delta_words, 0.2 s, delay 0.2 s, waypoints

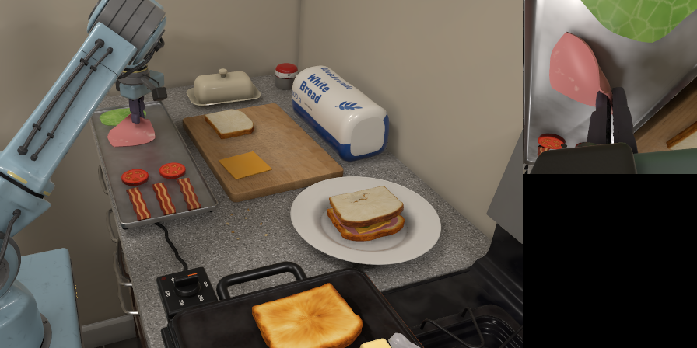R -274 566 1159, -2 100 -1, 53 2 85, 3. Base. Camera 626, 1 52 85, 100 -1 0

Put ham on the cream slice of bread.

R left 10 up 70 near 20 tipaway 0 open 2 B500499500
